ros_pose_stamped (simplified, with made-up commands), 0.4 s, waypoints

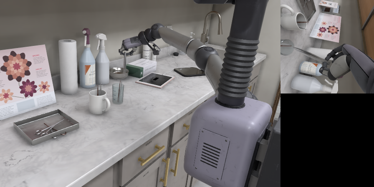R 686 -362 246, 61 -18 -77, 45 88 15, 2, tips 16 28 90, 16 47 91, 6 38 52, -9 37 46. Camera -106 578 558, 54 -75 -38, -79 -61 6
pose: {position: {x: 0.6858, y: -0.3625, z: 0.2465}, orientation: {x: 0.243, y: 0.909, z: -0.008, w: 0.338}}
gripper: {position: 0.0016}
thumb: {thumb_x: 0.0158, thumb_y: 0.0283, thumb_z: 0.0901}
index: {index_x: 0.0158, index_y: 0.0469, index_z: 0.0913}
middle: {middle_x: 0.0058, middle_y: 0.0382, middle_z: 0.0522}
ring: {ring_x: -0.0086, ring_y: 0.0366, ring_z: 0.0464}

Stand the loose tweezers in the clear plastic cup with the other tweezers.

pose: {position: {x: 0.7096, y: -0.3494, z: 0.2333}, orientation: {x: 0.174, y: 0.897, z: -0.039, w: 0.405}}
gripper: {position: 0.0006}
thumb: {thumb_x: 0.0158, thumb_y: 0.0333, thumb_z: 0.0881}
index: {index_x: 0.0158, index_y: 0.0419, index_z: 0.0893}
middle: {middle_x: 0.0058, middle_y: 0.0382, middle_z: 0.0521}
ring: {ring_x: -0.0085, ring_y: 0.0358, ring_z: 0.0468}
